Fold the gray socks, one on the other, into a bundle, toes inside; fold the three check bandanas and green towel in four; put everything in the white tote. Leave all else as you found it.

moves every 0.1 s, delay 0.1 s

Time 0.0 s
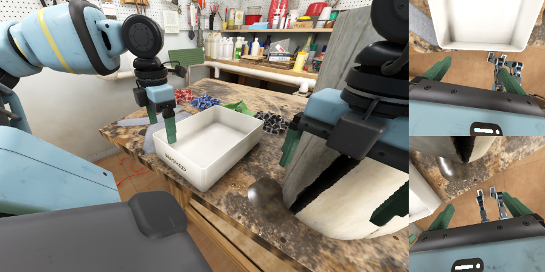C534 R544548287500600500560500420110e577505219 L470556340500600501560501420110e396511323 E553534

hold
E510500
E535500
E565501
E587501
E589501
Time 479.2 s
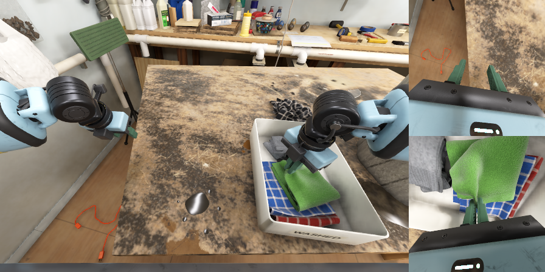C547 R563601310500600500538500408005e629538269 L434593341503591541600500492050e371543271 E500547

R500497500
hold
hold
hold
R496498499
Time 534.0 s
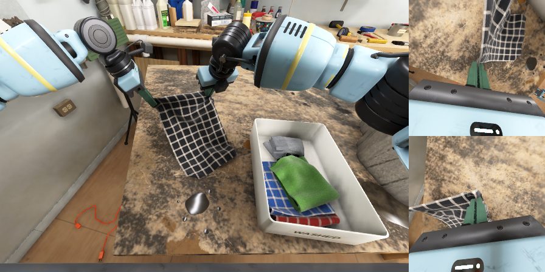C547 R503572371479585548591500541002e578529300 L458572356535593513534500406002e392537290 E500547

R505479485498500499500 L504478484499499499500
R505478485498500499500 L505478484
R505479484498500499500 L505478485500500500500
R505479484498500499500 L505478485
R506479484498500499500 L506478484e498486496
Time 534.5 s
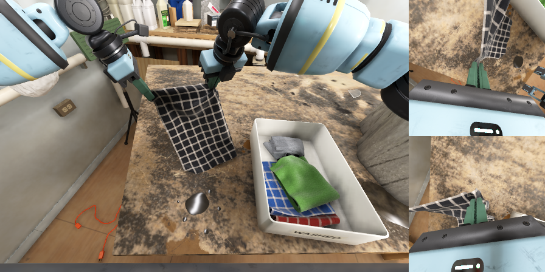C547 R506561362480587545591500541003e582522297 L461560348535593513535500406002e390532288 E500547

R506478484498500499500 L506479484
R505479484497500499500 L505478484
R505481484497500499500 L505480484
R506479485498500499500 L505478485
R506478484498500499500 L506478484
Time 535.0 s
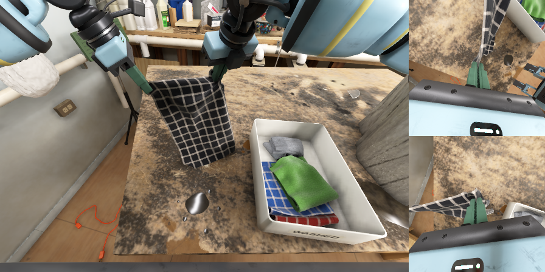C547 R509550354481589541591500541003e586516295 L464549339535593513535500406002e389526286 E500547

R506479485498500498500 L506477484
R505479486497500498500 L505478486
R504483489 L504483489
R502487492 L502487492
R502494496499500499500 L501493496
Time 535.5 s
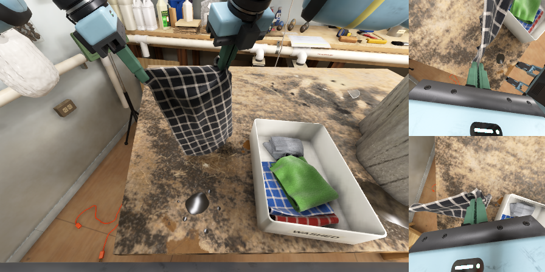C547 R511540347483591538591500541003e587511292 L466539332535593513535500406002e390522286 E500547

R501498499
hold
hold
hold
hold
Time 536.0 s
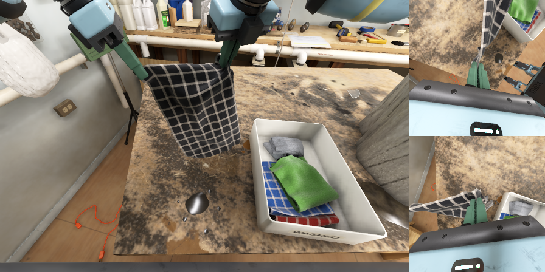C547 R512539346484591537591500541003e587511292 L466537331535593513535500406002e390521285 E500547

hold
R500500500
hold
hold
hold
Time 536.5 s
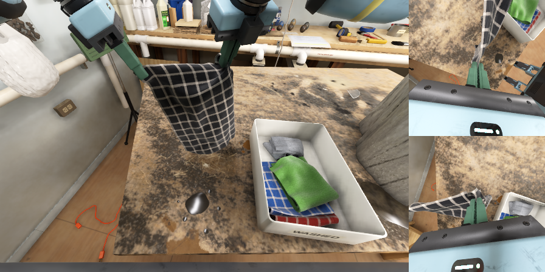C547 R512539346484591537591500541003e587511292 L466538331535593513535500406002e390521286 E500547

hold
hold
hold
hold
hold
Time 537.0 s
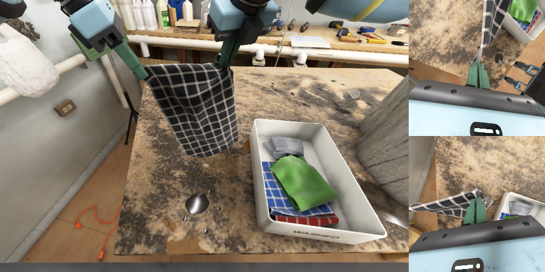C547 R512539346484591537591500541003e587511292 L466538331535593513535500406002e390521286 E500547

hold
hold
hold
hold
hold
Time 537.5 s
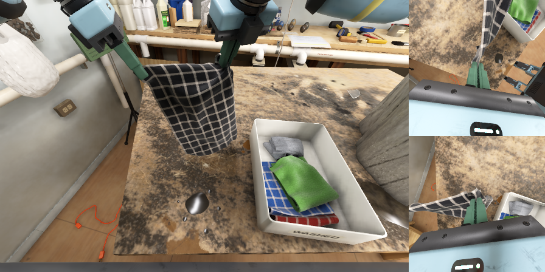C547 R512539346484591537591500541003e587511292 L466538331535593513535500406002e390521286 E500547

hold
hold
hold
hold
hold
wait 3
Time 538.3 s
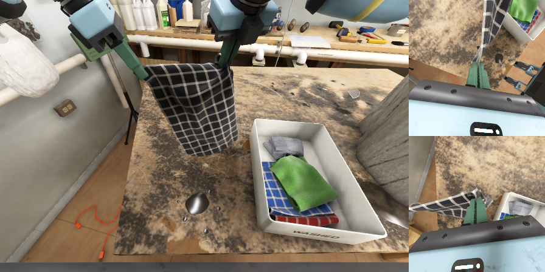C547 R512539346484591537591500541003e587511292 L466538331535593513535500406002e390521286 E500547

hold
R501497498 L501497498
R502494496 L501494496
R503492494 L502492493e500492497
R503492492e505495495 L503492492
R503492490e505494495 L503492491
R503492490e506494495 L503492490
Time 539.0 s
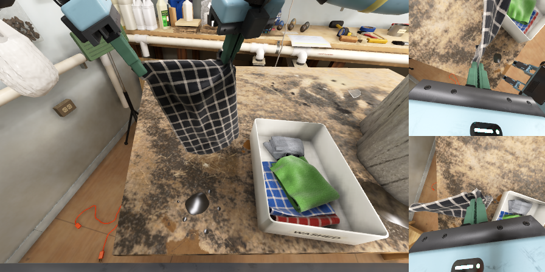C547 R513534343484591537591500541003e588508290 L468534328535593513535500406002e390518284 E500547

R504495490499500500500 L504494490
R504496490 L504495490
R505497490498500499500 L504496489
R505497489498500499500 L503497488
R503498490 L503498490
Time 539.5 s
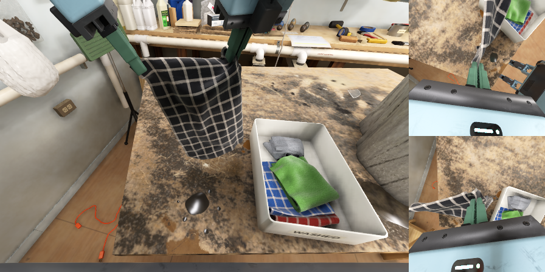C547 R515532337484592535591500541003e591507288 L470531322535593513535500406002e390516283 E500547

R502499493499500499500 L503499493
R502500497
R501500499 L500500499
hold
hold
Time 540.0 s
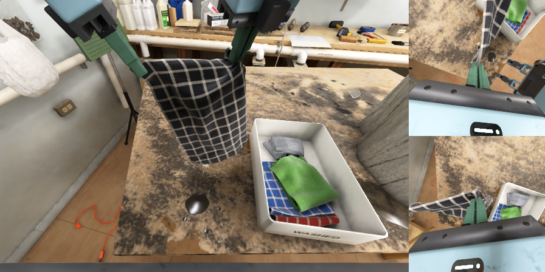C547 R516532335485593534591500541003e592506288 L471531320535593513535500406002e390516283 E500547

hold
hold
hold
hold
hold
hold
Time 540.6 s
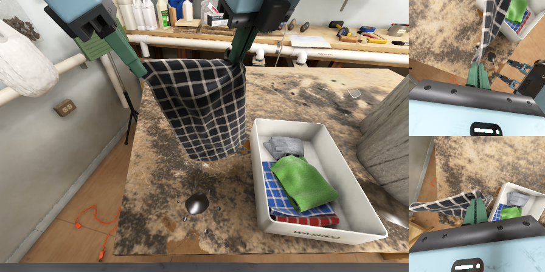C547 R516532335485593534591500541003e592506288 L471531320535593513535500406002e390516283 E500547

hold
hold
hold
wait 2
L500500500499500502500
L499500500498500505500
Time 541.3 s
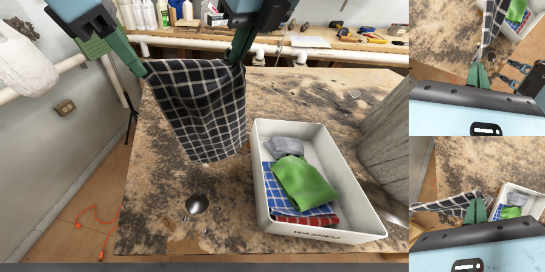C547 R516532335485593534591500541002e592506288 L471531320534593513535500406002e391516283 E500547

L500500500497500507500
L500500499497500508500
L499500500497500508500
L499500500497500509500
L499500500497500509500
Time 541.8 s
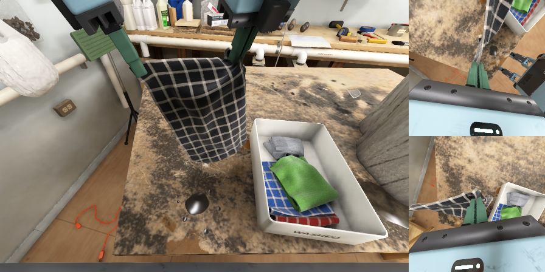C547 R516532335485593534591500541002e592506288 L470531320521598507535499406002e397512286 E500547

L499500500497500508500
L500500500498500507500e511490501
L500500500498500505500
hold
L499500500
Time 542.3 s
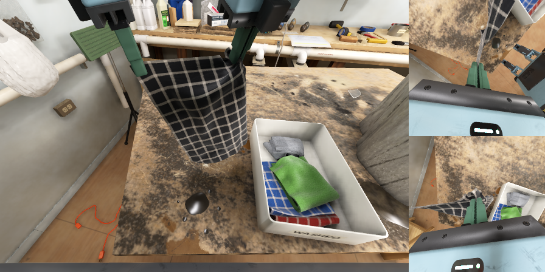C547 R516532335485593534591500541002e591506288 L470531320510599503534499406002e402508287 E500547

hold
hold
hold
hold
R500498505500501501500 L499499506500501500500
R500497509501503501500 L498498513501503499500e502498500
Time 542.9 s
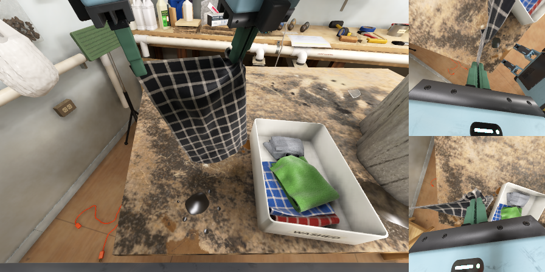C547 R516531336484593535592500540002e591506288 L470530321510599503534499406002e402508287 E500547

R500497513502505500500 L498498520501504498500
R499497516502506500500 L497497524501505497500
R499497517502506501500 L497498526501506496500
R500498517503506501500 L496499526502506496500
R500499516503506501500 L497499526502506497500
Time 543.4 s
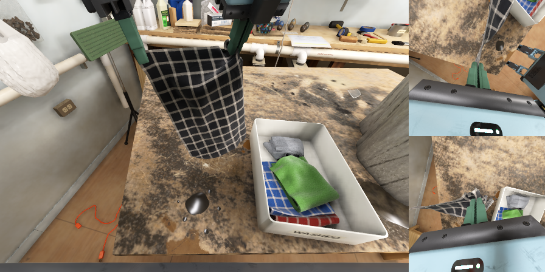C547 R515530344487591539595500531002e588506289 L468529333517599503524499403002e405510289 E500547

R499499515502506501500 L497500526502506497500
R499499515502506501500 L497500526501506497500
R498500517503506500500 L497500528501506496500
R498501518503507500500 L497502530501506496500
R499503517503507500500 L496503532501506496500e519501506
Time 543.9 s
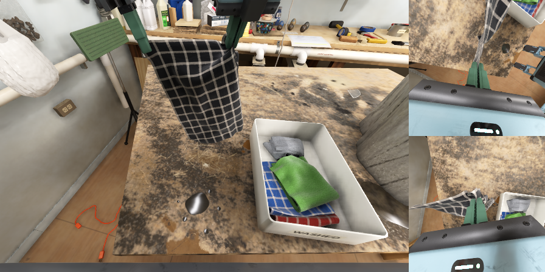C547 R514530352491589545598500519002e583506291 L467530348524597502513499401002e412512293 E500547

R499504516503506500500 L497503530501507496500e522499506
R499505514503506501500 L497504525501507497500
R498506509502506501500 L497507517501505497500
R498510505501505500500 L497510509501504496500
R498517500499503499500 L497517501501503496500
